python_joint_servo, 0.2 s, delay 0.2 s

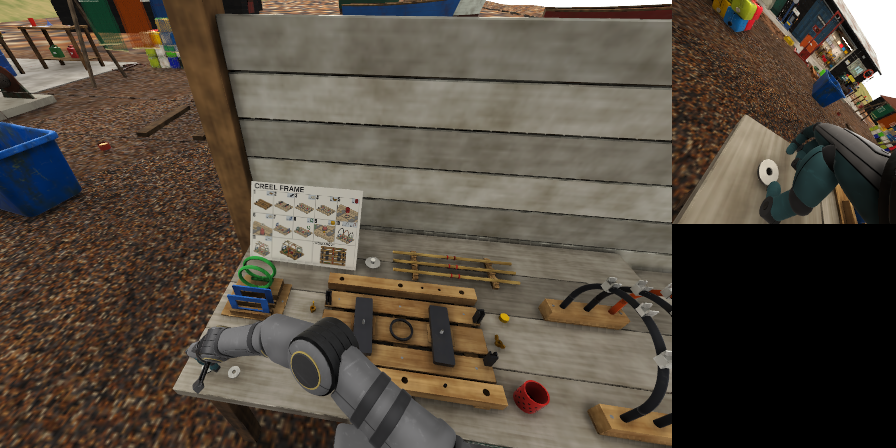R joints -52 75 24 60 -49 15 24, 298 569 27, 0 -1 -100, 32 95 -1, 27, tips 13 12 90, 13 67 91, 5 37 63. Torso joints 571. Base. Camera 23 172 812, 75 10 -65, 13 -99 0
arm.servo_j([-0.903, 1.312, 0.427, 1.040, -0.861, 0.268, 0.421])
arm.gripper.move(0.027)
arm.move_thumb(0.013, 0.012, 0.090)
arm.move_index(0.013, 0.067, 0.091)
arm.move_middle(0.005, 0.037, 0.063)
torso.move(0.571)
base.move(0.000, 0.000, 0.000)

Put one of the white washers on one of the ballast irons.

arm.servo_j([-0.915, 1.336, 0.410, 1.022, -0.863, 0.246, 0.431])
arm.move_thumb(0.013, 0.012, 0.091)
arm.move_index(0.013, 0.066, 0.092)
